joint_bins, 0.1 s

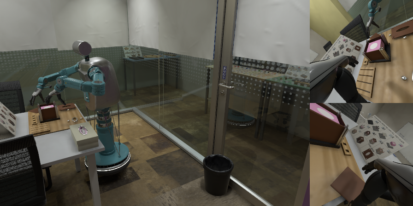R joints 61 61 -61 103 68 -48 3, 541 -266 827, 3 2 -100, 81 58 4, 96, tips 15 -15 122, 21 110 123, 4 107 125. L joints 64 79 -49 133 85 -61 6, 419 252 951, 0 0 -100, -70 71 0, 96, tips 15 29 113, 22 -122 114, 4 -123 115. Torso joints 241. Base. Camera 530 2005 1517, -45 -82 -34, -87 49 -2

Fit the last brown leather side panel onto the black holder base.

118 139 130 131 138 152 117 233 128 133 128 128 124 128 128 125 128 128 128 128 128 128 128 128 255 128 128 128 128 128 128 128 128 128 128 128 128 128
